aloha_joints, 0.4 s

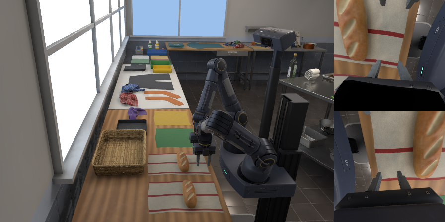R joints -21 26 -1 134 -36 33 -37, 299 -122 39, 0 0 -100, 100 0 0, 44. L joints 4 48 52 125 -62 61 3, 300 25 51, -1 1 -100, -100 -1 1, 48. Torso joints 490. Base. Camera 613 1289 905, -8 -92 -39, -100 7 2
[0.068, 0.838, 0.900, 2.175, -1.083, 1.063, 0.045, 0.43, -0.370, 0.448, -0.016, 2.342, -0.622, 0.570, -0.652, 0.40, 0.490, 0.000, 0.000, 0.000]

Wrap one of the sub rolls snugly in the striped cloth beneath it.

[0.054, 0.873, 0.867, 2.184, -1.134, 1.035, 0.081, 0.43, -0.377, 0.459, -0.024, 2.344, -0.633, 0.557, -0.636, 0.40, 0.491, 0.000, 0.000, 0.000]
